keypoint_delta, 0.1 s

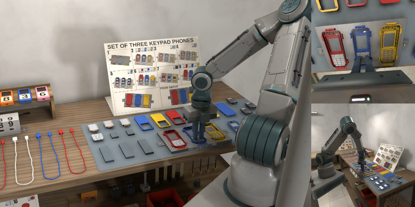R 165 688 1130, 0 100 1, 93 0 36, 13. Base. Camera 716, 1 44 90, 100 -2 0

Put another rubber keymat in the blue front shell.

R497501502 B500500500
